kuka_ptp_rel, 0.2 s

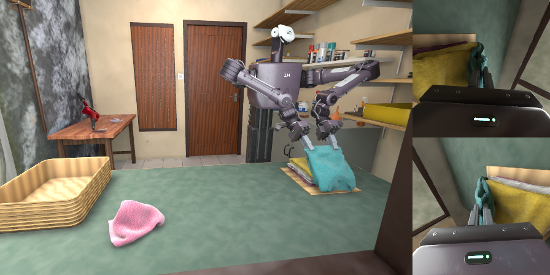R joints 99 29 -121 117 -39 -49 68, 529 -31 156, 73 20 -66, -67 1 -74, 8. L joints 102 33 -123 119 -45 -50 71, 531 86 156, 74 -9 -67, 67 0 74, 8. Torso joints 760. Base. Camera 1345 -617 453, -95 14 -27, 14 99 0

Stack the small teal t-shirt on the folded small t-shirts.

R: PTP_REL {A1 -1.60, A2 -0.52, A3 -1.79, A4 1.51, A5 2.38, A6 -4.49, A7 -0.68}
R: GRIP(7.7)
L: PTP_REL {A1 -1.65, A2 -0.12, A3 -1.83, A4 1.49, A5 2.69, A6 -4.37, A7 -0.73}
L: GRIP(6.6)
